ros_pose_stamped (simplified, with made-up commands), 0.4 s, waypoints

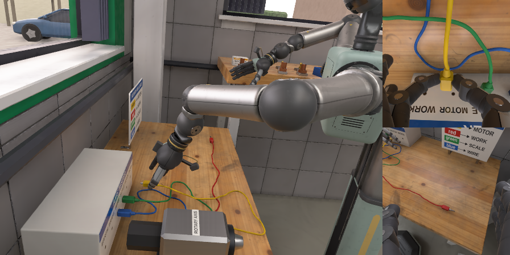R 456 -243 319, 60 55 -58, 73 -68 11, 126, tips 0 -75 145, 23 74 147, 0 74 147, -23 74 147. L 587 387 74, 41 10 -91, -25 97 -1, 12, tips 0 16 144, 23 -77 145, 0 -14 146, -23 -78 145. Base. Camera 261 1050 555, 29 -88 -37, -93 -34 9
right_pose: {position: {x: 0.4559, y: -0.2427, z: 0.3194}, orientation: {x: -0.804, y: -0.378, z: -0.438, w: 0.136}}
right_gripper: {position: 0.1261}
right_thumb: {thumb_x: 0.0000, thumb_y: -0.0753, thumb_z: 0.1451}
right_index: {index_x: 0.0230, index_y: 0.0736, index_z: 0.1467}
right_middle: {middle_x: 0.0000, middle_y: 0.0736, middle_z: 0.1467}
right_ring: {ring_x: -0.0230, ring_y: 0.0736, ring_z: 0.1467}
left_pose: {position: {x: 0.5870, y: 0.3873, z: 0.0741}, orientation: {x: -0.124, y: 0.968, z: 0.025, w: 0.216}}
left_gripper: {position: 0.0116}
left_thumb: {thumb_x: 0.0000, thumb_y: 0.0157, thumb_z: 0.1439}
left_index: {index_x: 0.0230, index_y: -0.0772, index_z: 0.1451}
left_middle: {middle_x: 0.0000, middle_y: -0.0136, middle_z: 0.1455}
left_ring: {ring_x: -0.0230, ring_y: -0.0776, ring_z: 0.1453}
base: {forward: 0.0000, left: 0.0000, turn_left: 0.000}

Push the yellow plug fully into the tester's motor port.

right_pose: {position: {x: 0.4558, y: -0.2425, z: 0.3197}, orientation: {x: -0.804, y: -0.379, z: -0.438, w: 0.135}}
left_pose: {position: {x: 0.5985, y: 0.4027, z: 0.0632}, orientation: {x: -0.146, y: 0.965, z: 0.032, w: 0.216}}
left_gripper: {position: 0.0000}
left_thumb: {thumb_x: 0.0000, thumb_y: -0.0025, thumb_z: 0.1357}
left_index: {index_x: 0.0230, index_y: -0.0781, index_z: 0.1449}
left_middle: {middle_x: 0.0000, middle_y: 0.0154, middle_z: 0.1295}
left_ring: {ring_x: -0.0230, ring_y: -0.0781, ring_z: 0.1449}
base: {forward: 0.0001, left: 0.0000, turn_left: 0.000}
